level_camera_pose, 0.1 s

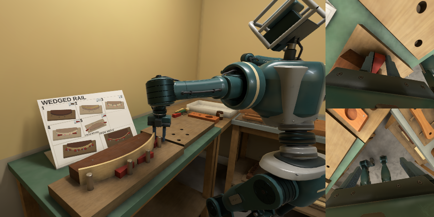R 512 186 1117, 0 100 0, 94 0 34, 110. L -10 381 827, 0 100 0, 99 0 -15, 35. Base. Camera 437, 1 26 97, 100 -2 0
R628547529500600500594500534110 L497595457500600500599500485035 B500500500

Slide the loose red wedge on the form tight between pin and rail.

L497595457500600499599500485044
